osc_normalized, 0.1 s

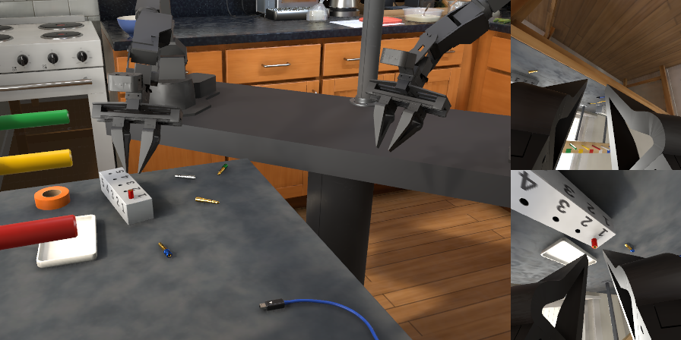R 543 -218 91, 51 17 -84, -37 93 -4, 20. L 308 159 114, 60 -22 -77, 33 94 -2, 23. Camera 1178 315 433, -83 -39 -40, -43 90 0

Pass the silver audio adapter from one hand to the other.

[-0.047, -0.012, 0.010, -0.036, 0.024, 0.095, 0.40, 0.000, 0.000, 0.000, 0.000, 0.000, 0.000, 0.30]
